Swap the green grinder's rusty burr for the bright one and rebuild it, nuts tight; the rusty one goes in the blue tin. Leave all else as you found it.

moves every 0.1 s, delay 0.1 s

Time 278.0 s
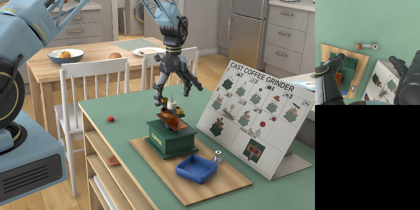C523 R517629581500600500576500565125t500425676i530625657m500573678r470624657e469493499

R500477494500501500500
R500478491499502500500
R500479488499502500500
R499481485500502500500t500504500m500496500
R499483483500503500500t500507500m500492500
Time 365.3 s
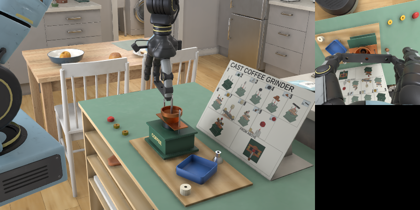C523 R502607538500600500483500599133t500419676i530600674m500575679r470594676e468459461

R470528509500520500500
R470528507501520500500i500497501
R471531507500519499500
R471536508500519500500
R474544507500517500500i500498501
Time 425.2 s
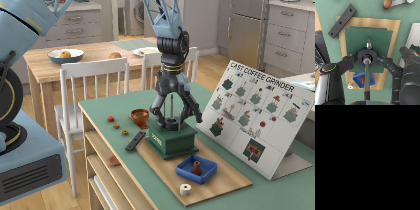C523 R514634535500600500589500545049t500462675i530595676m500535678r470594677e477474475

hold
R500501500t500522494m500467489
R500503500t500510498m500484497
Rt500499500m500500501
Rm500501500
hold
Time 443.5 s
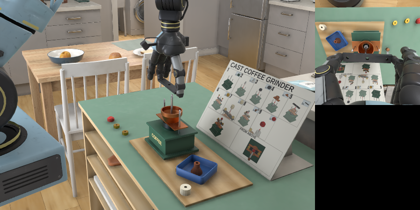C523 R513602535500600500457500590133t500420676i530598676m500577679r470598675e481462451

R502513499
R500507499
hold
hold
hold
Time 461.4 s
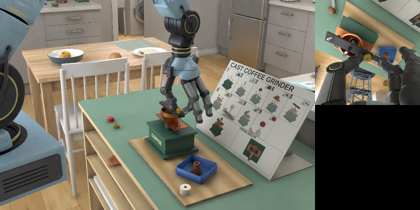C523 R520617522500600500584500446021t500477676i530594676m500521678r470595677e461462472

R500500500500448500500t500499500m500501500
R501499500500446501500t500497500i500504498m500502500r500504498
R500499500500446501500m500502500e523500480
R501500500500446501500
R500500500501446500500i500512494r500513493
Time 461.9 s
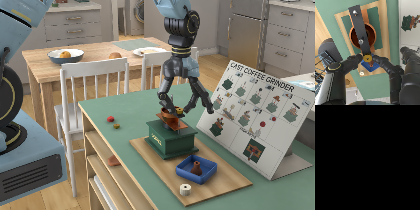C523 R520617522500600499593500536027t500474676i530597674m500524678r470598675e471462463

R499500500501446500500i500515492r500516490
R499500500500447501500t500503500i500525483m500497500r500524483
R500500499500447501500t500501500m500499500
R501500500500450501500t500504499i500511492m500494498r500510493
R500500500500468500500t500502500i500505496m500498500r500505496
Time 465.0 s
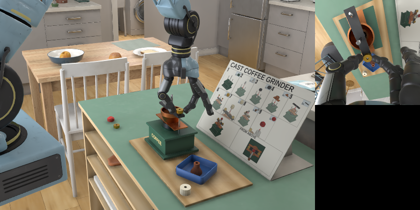C523 R520617522500600500596500527024t500476675i530597675m500522677r470596676e470462464

R500500500500446501500
R500500500500446500500t500501501i500528482m500500501r500528481
R500500500500447500500t500503500m500498501
R500500500500451501500t500504500r500524483
R500500499500468501500t500499500m500496500
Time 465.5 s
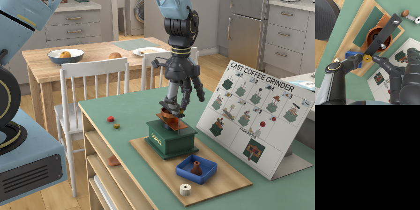C523 R520617522500600500535500594024t500476676i530621660m500522678r470619662e479463456

R500500499500490500500t500503499i500501499m500496499r500502498
R500500500500519500500t500506498i500497502m500491497r500495504
R500500500500541500500i500493506r500493506
R500500500500553500500t500506498i500491507m500490496r500492506e485497513
R500500500500554500500t500507498i500493505m500489496r500492506
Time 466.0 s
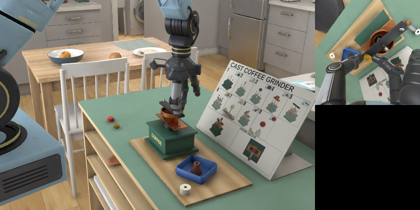C523 R520617522500600500550500587021t500477675i530617664m500521678r470619662e477463459

R500500499500554500500i500494504m500488496r500492506
R500500499500554499500t500508497i500493505r500492505
R500499500500554499500t500509497i500492505m500487495r500492505
R500499499500553499500r500492505
R500500499500553500500i500498501r500492505
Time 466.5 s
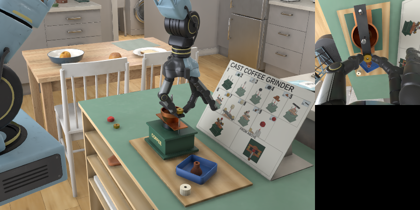C523 R520617522500600500600500509020t500478675i530606671m500521677r470607670e467462467

R500499499500553500500i500497501r500492505
R500499499500550500500t500506498m500490497r500495503
R500499499499533499500t500502499i500499501m500497499r500502499
R500500499499510499500t500499500i500502499m500501500r500505497
R500500500500481500500
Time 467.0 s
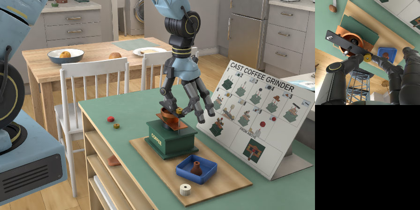C523 R520617522500600500578500437021t500477675i530603673m500521678r470601674e460463473

R500500500500459500500m500501500r500503498
R501500500500447500500t500499500m500501500
R500500500500445500500m500501500
R500499500500446501500
R500499499500447501500
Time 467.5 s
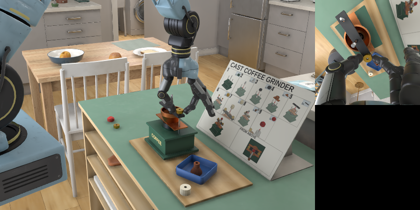C523 R520617522501600500600499508024t500475675i530604672m500523678r470605671e468462466

R500500500500447501500i500501500r500502499
R500500500500446501500t500499500i500510493m500501500r500510493
R500500500500446500500t500501500i500520485m500499500r500520486
R500500500500447500500t500499500m500500501
R499500500500450501500t500504499i500510492m500494498r500509493
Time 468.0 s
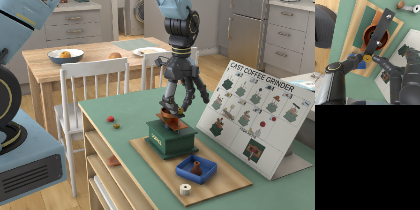C523 R520617522501600500551500586025t500475675i530617664m500523678r470618662e478463458

R500500500500468501500t500502500i500505496m500498500r500503497
R501500499500491500500t500500501
R500500500500520500500t500503499i500499501m500494498r500502498e496499503
R500500500500541500500t500506498i500494505m500488496r500498502
R500500500500552500500t500508497i500492507m500486495r500494505
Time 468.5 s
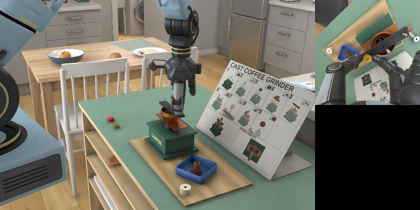C523 R520617522500600500534500594021t500477675i530624658m500520677r470621661e479463457

R500500499500554500500i500492506r500492506
R499500499500554500500t500508498i500492506r500491506
R500499499500554499500i500492506m500487496r500493505
R499499500500553499500i500492505r500492505
R499499500500553499500i500492505r500492505
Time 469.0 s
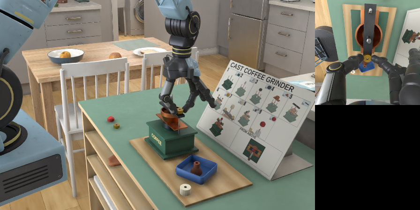C523 R520617522500600500596500527018t500478675i530612667m500519677r470610668e469462465

R500500499500553500500i500492505
R500500500500554500500i500492505r500495503
R500500500500550500500i500493504r500496502
R500500500500532499500
R500500500500513499500
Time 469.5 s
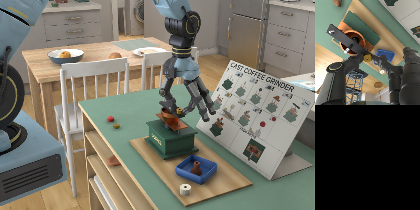C523 R520617522500600500581501441018t500478675i530600674m500519677r470601674e461463473

Ri500498500r500497501
hold
Ri500498501r500497501
Rt500504499i500500501m500493498r500499500
Rt500499500i500501500m500499500r500502499
R500500500500489500500m500501500
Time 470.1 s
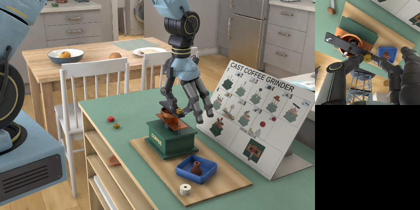C523 R520617522500600500578500438019t500478676i530598675m500520678r470597675e460463473

R500500500500469501500t500499500
R500500499500453501500t500499500m500501500
R500500499500446500500t500498500
R500500500500446500500t500498500m500501500
R500499500500446500500m500501499
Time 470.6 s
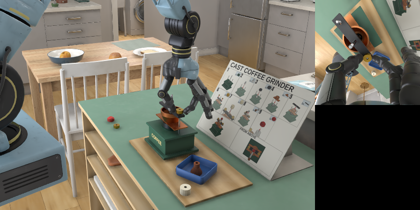C523 R520617522500600500600500499024t500475676i530598675m500522678r470599674e467462466

R500500500500447501500
R500500499500446501500i500510494m500501500r500510495e522502481
R500500500500447500500t500501500i500526482r500526483
R500500500500447500500t500504500m500501501
R499500500500447501500t500502499m500498499r500515488
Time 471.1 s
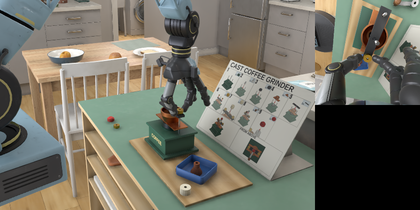C523 R520617522501600500560500580026t500474676i530613666m500524678r470615665e477463458

R500500500500458501500t500501500m500499500r500505495
R501500500500478500500m500496500
R500500500500505500500t500503499m500497499r500503497
R499500500500531500500t500506498i500495505m500492497r500501499
R500500499500548500500t500510497i500493506m500487495r500497502
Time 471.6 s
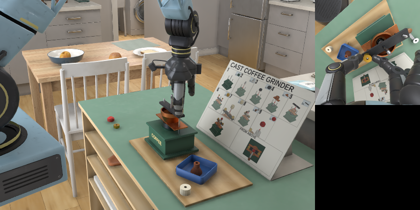C523 R520617522500600500525500597023t500476676i530624657m500522678r470620661e479463456

R500499500500554500500r500494505
R500500500500555500500i500490508r500493505
R500500500500554500500t500508498i500493505m500488496r500496503
R500499500500553499500r500496502
R500499500500553499500i500497502r500496503
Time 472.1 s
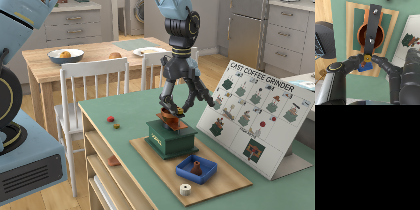C523 R520617522499600500593501537018t500479675i530610669m500520677r470611668e470462464

R500500500500554499500i500497502e484500515
R501500499500554500500t500508497i500496502r500495503
R501500499500553500500i500497502r500499500
R500500499500542500500t500504498i500501500m500494498r500501499
R500500500499522499500t500501500i500503498m500501500
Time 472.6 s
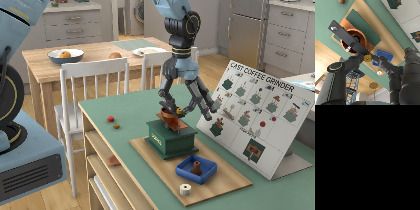C523 R520617522500600500584501447018t500478675i530606671m500520677r470605672e462462472

R500500499499495500500t500499500r500501500
R500500500500468500500m500501500r500501500
R501500499500452500500t500499500i500505497m500501500
R501500499500446500500t500499500i500506496m500501500
R500500500500446500500t500499500m500501500
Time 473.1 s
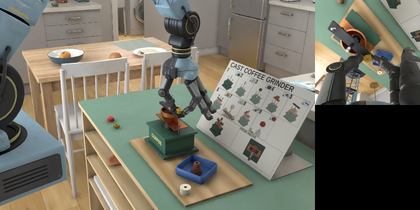C523 R520617522500600500598500479023t500476676i530605672m500522677r470608670e466462468

R500500500500446501500i500502498
R500500500500446501500i500502498
R500500500500446501500t500498500i500505496r500506495
R500500500500446500500t500501500i500515489m500501501r500514489
R500499500500447500500t500504500i500521484m500498501r500517486
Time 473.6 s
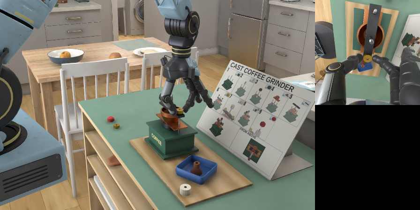C523 R520617522500600500573500568025t500475676i530604673m500523677r470608670e475463460

R500500500500447501500t500504500m500497501
R500500500500458501500t500501500m500499500
R501500500500478500500t500503499i500505495m500495498r500506495
R499500500500505500500t500507497i500499500m500490496r500501499
R499500500500532500500t500510496i500495504m500486495r500496503
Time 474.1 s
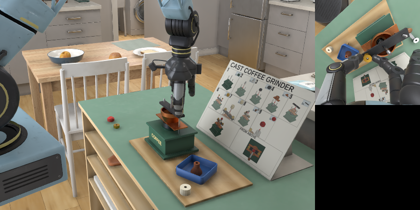C523 R520617522500600500516500599022t500477676i530620661m500522678r470620661e481464455

R500500500500548500500t500508497i500493505m500489496r500492506
R500500500500554500500t500508497i500495504m500487496r500492506
R500500500500554500500i500496503r500492506
R500499499500554499500r500492505
R500499500500554499500i500499500m500488496r500492505e483499514
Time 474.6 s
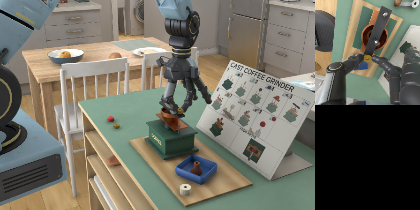C523 R520618522499600500584501554020t500478675i530609670m500521677r470611668e472462463

R500499500500554499500
R500500499500553500500t500508497i500499500r500493504
R500499499500553500500i500495503
R500499499500553500500i500493504
R500499500500542499500i500493504r500497501
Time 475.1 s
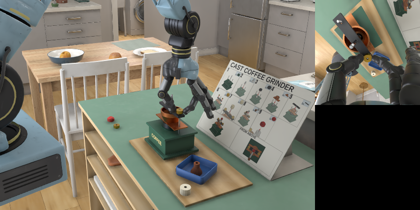C523 R520617522500600500593500463020t500478675i530606671m500521678r470601674e463462471

R500500500500522499500
Ri500497501r500497501
Ri500497501r500496501
hold
Rt500506498i500498501m500491497r500498501
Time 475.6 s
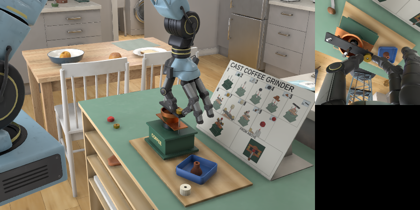C523 R520617522500600500578500438020t500478675i530598675m500521678r470595676e461463472

Rt500502499i500501500m500497499r500502500
R500500499500497500500t500499500m500501500r500503499
R500500499500479500500
R500500499499460500500t500499500m500501500
R500500500499448501500t500499500m500501500
R500500500500446501500t500498500
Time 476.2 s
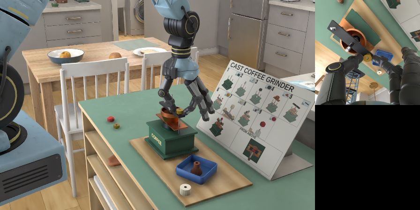C523 R520617522500600500598500479023t500476675i530599675m500523678r470598675e465462469

R500500500500446501500i500505497r500505498
R500499500500447500500
R500500501500447500500i500505497r500505497
R500500500501447501500i500506496r500506496
R500500499500446501500t500501500i500521485m500498500r500522484
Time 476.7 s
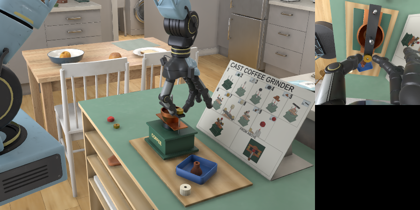C523 R520617522500600500574500568026t500474675i530605671m500523678r470603672e474462461

R500500499500446501500t500504500m500496500
R500500501500450500500
R501500500500468500500t500500501m500499500
R500500499500491500500t500502499i500500499m500495498r500500501
R499500500500520500500t500506498i500496504m500490496r500494505
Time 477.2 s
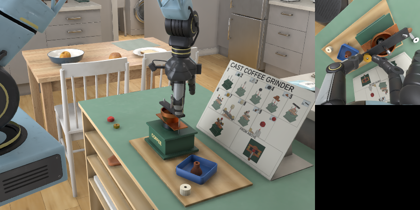C523 R520617522500600500516500599022t500476676i530624658m500521678r470624657e481464455

R500500500500541500500t500508497i500493506m500486495r500493506
R500500500500552500500i500492506r500492506
R500500499500554500500t500508497i500492506m500486495r500492506
R500499499500554500500i500492506r500492506e484498514
R500499499500554500500i500492505r500492505
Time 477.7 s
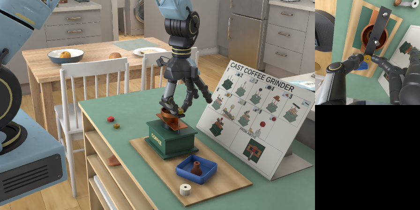C523 R520618522500600500584500554018t500478675i530613666m500519677r470613666e473462462

R500499499500554500500i500492505r500492505
R499499499500553499500i500492505r500492505
R500499499500553499500i500492505r500492505
R500499499500553499500i500492505r500492505
R500499499500550500500t500506498i500496502m500490497r500495502
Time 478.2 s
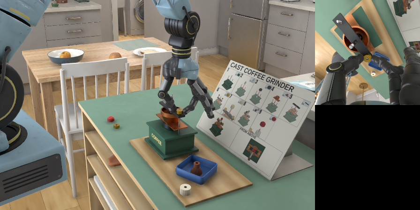C523 R520618522500600500593500463018t500478675i530601674m500519677r470601674e464462470

R499499500499533500500t500502499i500502499m500497499r500502499
R500500500499510500500t500499500i500505497m500501500r500505497
R500500500500481500500i500505497
R500500499500459500500t500499500m500501500r500503498
R500500499500448500500t500499500
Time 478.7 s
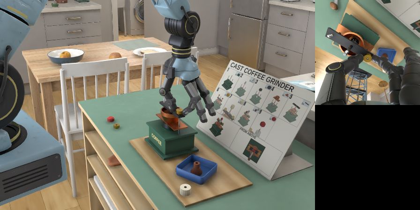C523 R520617522500600500592500461022t500476675i530604672m500521678r470604672e463462471

R500500500500445500500t500499500m500501500
R500500500500446501500m500500499
R500499500500446501500m500500499
R500500500500447501500i500503499m500501500r500503499
R500500500501446500500
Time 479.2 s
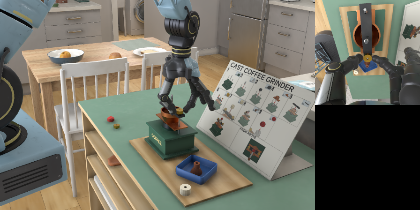C523 R520617522500600499585500553024t500475675i530606671m500523677r470605671e472462463

R500500500501447500500t500501501i500519486m500502501r500519486e521503480
R500499500500447500500t500499500m500501500
R500500500500450501500t500503499i500513490m500494498r500512490
R500500500500467501500t500502500i500506495m500497500r500506495
R500500499500491500500t500499501m500497501
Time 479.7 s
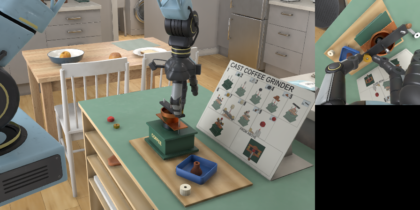C523 R520617522500600500517500599023t500476675i530623658m500521677r470622659e481464454

R500500500500520500500t500501500m500500501
R499500500500541500500t500504499i500498501m500493498r500496503
R500500500500552500500t500508497i500494505m500489495r500493506
R500500499500554500500t500509497i500493506m500487495r500493506
R500500500500554500500t500509497i500492506m500487495r500492506
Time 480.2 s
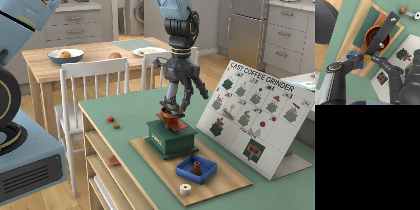C523 R520618522500600500573500569019t500478675i530620661m500520677r470619662e475463460

R500500499500554500500i500492506m500487496r500492506
R500499499499554499500i500492506r500492506
R500499499499553499500i500492505r500492505
R500500500500553500500i500492505r500492505
R500500499500553500500i500492505r500492505
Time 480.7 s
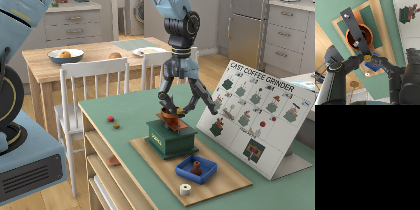C523 R520618522500600500598500481018t500478675i530607670m500520677r470607670e465462469

R500499499500550499500i500492505r500492505
R500499500500533499500i500492504
hold
hold
Rt500505499i500496502m500492497
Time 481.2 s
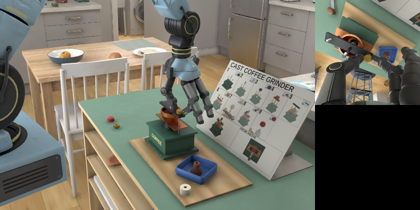C523 R520617522500600500578500437018t500478675i530598675m500519677r470599675e460463473

Rt500503499i500498501m500496498r500501499
Rt500501499i500499500m500498499
Rt500501500i500502499m500499500r500501500
R500500500500489500500t500500499m500499500r500500501
R500500500500469500500t500499500m500501500r500499501e514498489
R500500499500453500500
